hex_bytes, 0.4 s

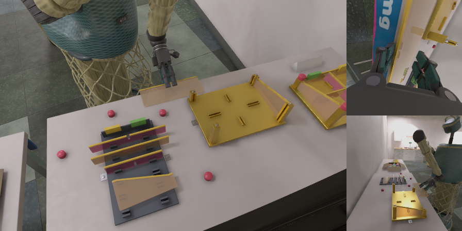R -26 720 683, 25 60 -76, 18 -80 -57, 56. Base. Camera 736, -1 82 58, 100 1 0

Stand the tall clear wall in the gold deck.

7FE7B28026628037FFACE800800800
